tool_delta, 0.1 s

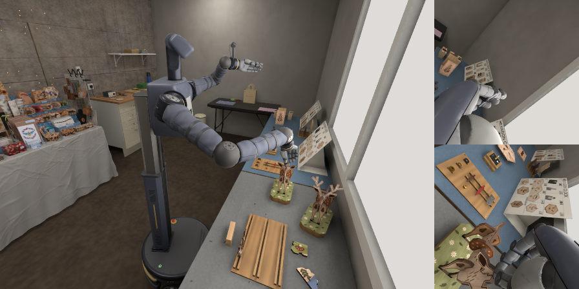R 377 514 875, 26 96 -10, 37 0 93, 10, tips 21 42 123, 21 53 125, 4 81 125, -12 81 122, -27 82 109. L 267 75 1318, 95 14 -29, -29 0 -96, 96, tips 15 12 123, 21 -106 124, 4 -106 125, -13 -107 122, -28 -104 102. Base. Camera 744, 1 43 90, 100 -3 0

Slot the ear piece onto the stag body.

R501500504500500500501t497495501i500506500m500492500r500492500l499494500 L500499501500500500500 B500500500
